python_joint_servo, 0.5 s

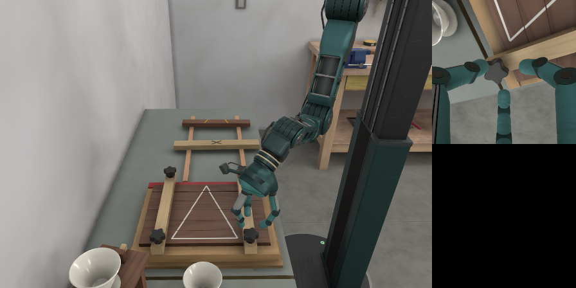R joints -62 17 96 -16 -64 -159, 342 423 136, 12 15 -98, -73 -66 -19, 46, tips 0 -31 152, 27 15 153, -27 16 152. Torso joints 811. Base. Camera 380 1050 739, 7 -85 -52, -100 -8 -1
arm.servo_j([-1.080, 0.297, 1.673, -0.274, -1.124, -2.777])
arm.gripper.move(0.046)
arm.move_thumb(0.000, -0.031, 0.152)
arm.move_index(0.027, 0.015, 0.153)
arm.move_middle(-0.027, 0.016, 0.152)
torso.move(0.811)
base.move(0.000, 0.000, 0.000)

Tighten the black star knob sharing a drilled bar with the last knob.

arm.servo_j([-1.067, 0.463, 1.358, -0.137, -1.137, -2.931])
arm.move_thumb(0.000, -0.032, 0.152)
arm.move_index(0.028, 0.016, 0.153)
arm.move_middle(-0.027, 0.016, 0.153)
